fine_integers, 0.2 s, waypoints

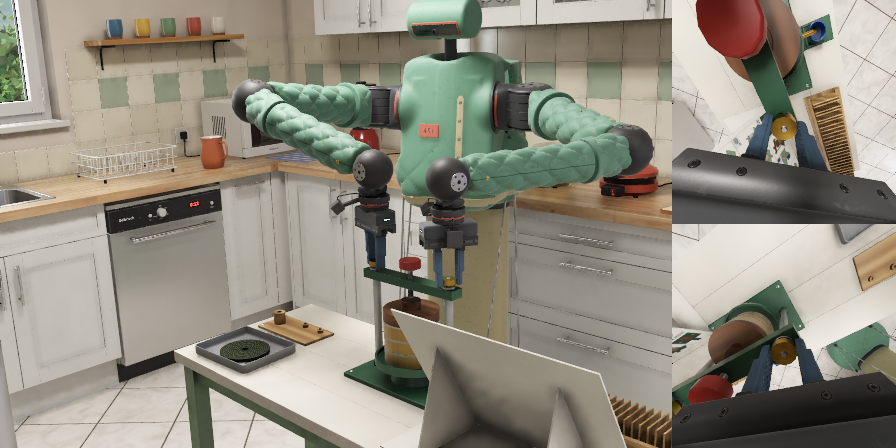R 844 32 263, 0 0 -100, -67 -75 0, 30. L 933 223 264, 0 0 -100, -53 85 0, 30. Base. Camera 2415 627 762, -89 -39 -24, -39 92 -5
84389,3232,26302,29333,-11177,-16,3042,93290,22344,26388,-8595,30207,-11,3039,0,0,0

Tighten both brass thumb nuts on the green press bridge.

84397,3146,26325,25958,-17744,56,1945,93230,22218,26369,-1306,31410,105,1938,0,-4,1
